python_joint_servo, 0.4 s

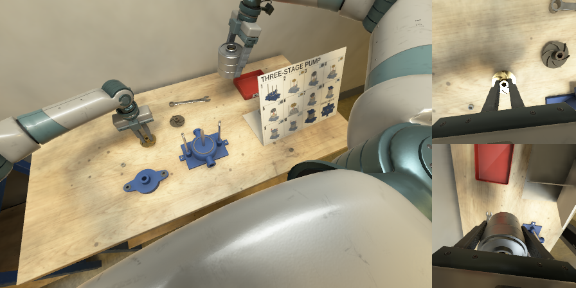R joints 95 59 -98 91 -76 78 -54, 636 -378 236, 2 24 -97, -100 9 0, 95. L joints 72 18 -94 85 73 -79 64, 620 42 32, 0 0 -100, -10 -100 0, 22. Torso joints 841. Base. Head -28 60. Camera 119 -35 689, 44 -23 -87, -47 -88 0
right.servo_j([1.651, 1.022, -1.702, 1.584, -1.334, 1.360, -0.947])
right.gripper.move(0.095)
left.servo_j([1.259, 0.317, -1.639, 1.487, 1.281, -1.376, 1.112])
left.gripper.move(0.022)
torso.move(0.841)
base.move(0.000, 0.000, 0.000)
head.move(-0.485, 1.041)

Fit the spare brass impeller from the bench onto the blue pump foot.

right.servo_j([1.657, 1.027, -1.697, 1.587, -1.326, 1.365, -0.949])
right.gripper.move(0.085)
left.servo_j([1.347, 0.274, -1.596, 1.559, 1.351, -1.476, 1.246])
left.gripper.move(0.000)
head.move(-0.484, 1.041)
